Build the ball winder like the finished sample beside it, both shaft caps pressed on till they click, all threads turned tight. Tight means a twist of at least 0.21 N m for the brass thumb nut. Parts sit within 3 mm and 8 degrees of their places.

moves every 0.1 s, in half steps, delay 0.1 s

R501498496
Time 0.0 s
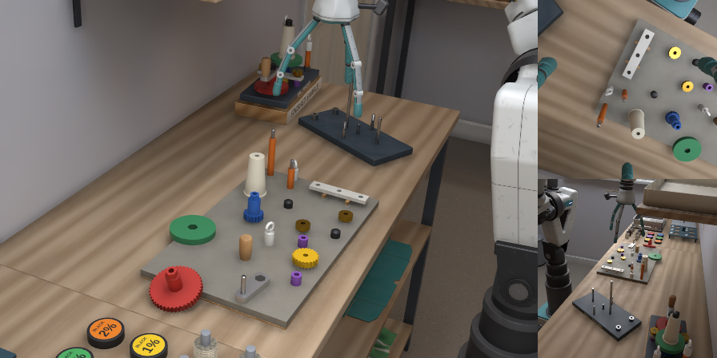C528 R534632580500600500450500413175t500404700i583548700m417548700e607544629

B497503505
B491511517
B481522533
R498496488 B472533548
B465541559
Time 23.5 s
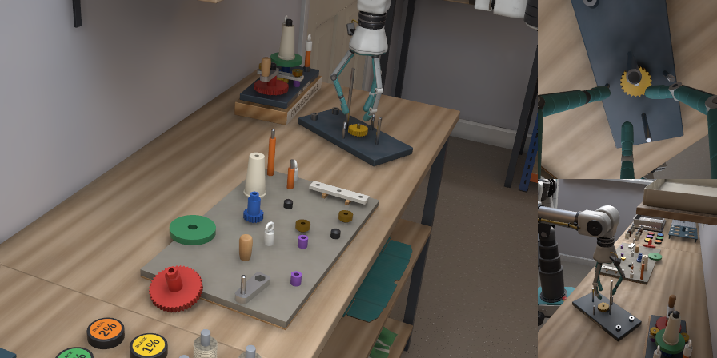C528 R560667644499600501600501491046t500471699i526515699m475514699e646592614

R464490361498480500500t500504500i497498500m504498500
R463494355498480500500t500504500i497498500m503498500
R464496353498480500500t500504500m503498500
R464500353498480500500t500502500
R463500355498480500500t500506499i493496498m508495498
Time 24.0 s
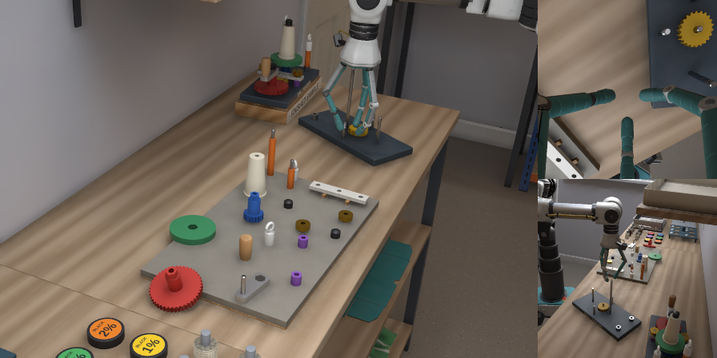C528 R553666617500600501600500504032t500478699i520511699m480511699e643592614

R461502355500480500500t500501500i499500500m501500500
R463502355500480500500t500505499i494497499m506497499
R463504355500480500500t500498501i503502502m497502502e426518497
R463502355498480500500e420516494
R463502355498480500500m496502501e414514491
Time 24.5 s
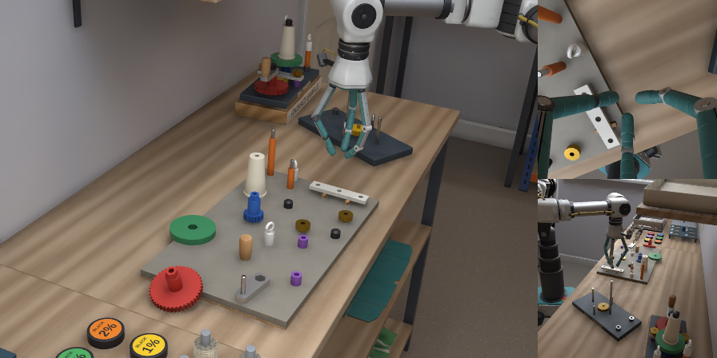C528 R545667588500600501598500518025t500481699i516510699m484509699e631596614

R463504355498480500500
R463504355500480500500
R463504355500480500500
R463504355500480500500
R463504355500482502500
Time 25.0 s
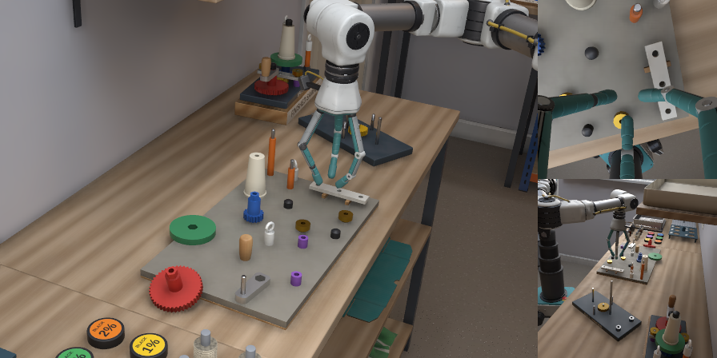C528 R537668559500600501595500531029t500479700i519511700m482511700e611599611

R463506355498480502500
R463506355498480500500
R463506355500480500500
R463504355500480500500e386514424
R463504355500480502500
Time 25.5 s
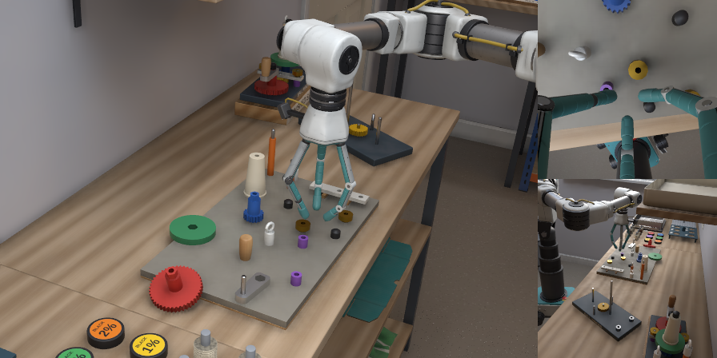C528 R529670531500600500590500544029t500479700i519511700m482511700e586604600

R463504359500482502500
R466504365500482502500
R473504387500484500500
R479502412498488500500
R488500446
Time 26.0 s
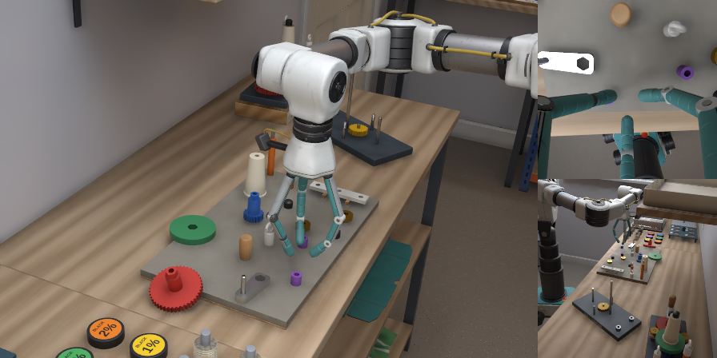C528 R522671506500600501584500554029t500479700i519511700m482511700e565607583

hold
R500498490500498502500
hold
hold
hold
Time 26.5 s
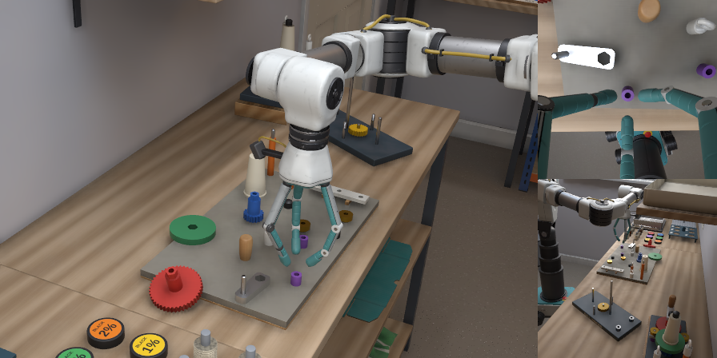C528 R520671500500600500582500557029t500479700i519511700m482511700e561607578

R502508498
R504520499
R505536497
R503544496t500503500i497498500m503499500
R503544496t500505500i495497500m504497500
R502538498t500505500i495497500m504497500
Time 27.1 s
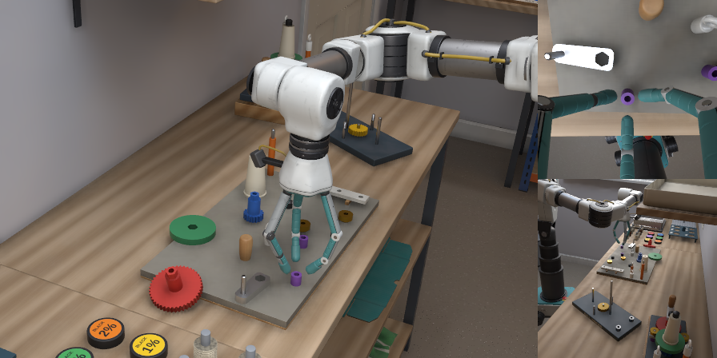C528 R520676500500600500582500557028t500480700i518511700m482510700e562609578

R502524498t500505500i495497500m504497500
Rt500504500i496498500m505498500
Rt500504499i494496498m506497498
Rt500508497i488493495m511494496
Rt500512495i483490492m515491493
